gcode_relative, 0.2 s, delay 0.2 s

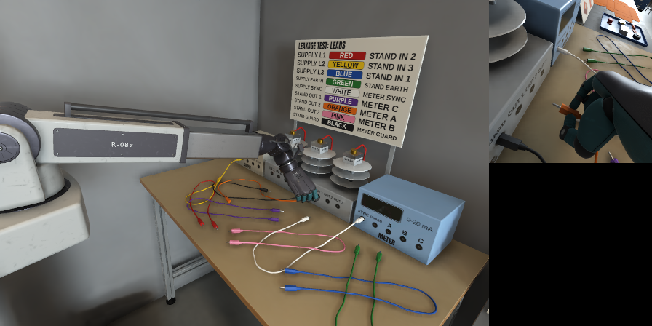R 767 -291 63, 36 3 -93, -28 -95 -14, 0, tips 17 37 104, 20 58 103, 7 32 70, -8 29 64, -17 31 56. Base. Camera -21 -692 557, 69 62 -38, 67 -74 1

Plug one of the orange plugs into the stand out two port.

G91 G1 X9.6 Y-4.6 Z-11.1 A0.0 B0.3 C0.8 S0.0
